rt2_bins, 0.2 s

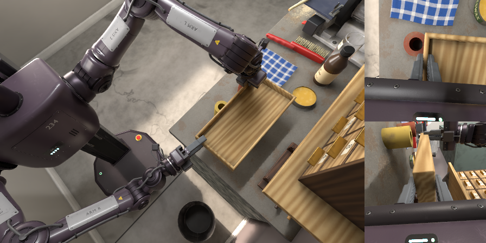R 467 336 111, 15 99 0, 0 0 100, 34. L 442 629 123, 0 35 -94, 100 0 0, 7. Camera 614 190 778, -35 21 -91, 71 70 -11

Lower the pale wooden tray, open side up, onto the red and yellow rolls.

0 101 147 128 128 128 128 198 101 148 128 128 128 128 252
